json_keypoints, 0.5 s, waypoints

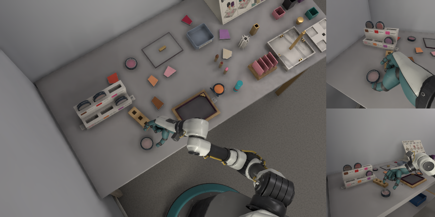R 494 -221 55, 28 58 -77, 90 -44 0, 46, tips 15 5 124, 15 88 126, 6 44 74, -10 40 66, -21 39 60. Base. Camera 353 47 1485, 10 -27 -96, -90 -44 3
{"arm": {"points": [459.7, -290.7, 146.4, 463.8, -206.8, 54.5, 523.2, -235.7, 54.6], "thumb": [14.8, 4.9, 124.5], "index": [15.0, 88.4, 125.5], "middle": [6.1, 43.7, 74.2], "ring": [-10.0, 40.0, 66.0], "little": [-21.1, 39.0, 59.6]}, "base": [0.0, 0.0, 0.000]}

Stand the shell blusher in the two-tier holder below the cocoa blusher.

{"arm": {"points": [467.5, -265.9, 103.9, 471.9, -182.1, 12.2, 530.8, -210.7, 12.2], "thumb": [15.5, 5.8, 124.5], "index": [15.0, 88.6, 125.5], "middle": [6.2, 43.8, 73.5], "ring": [-10.0, 40.0, 65.9], "little": [-21.6, 38.7, 59.6]}}
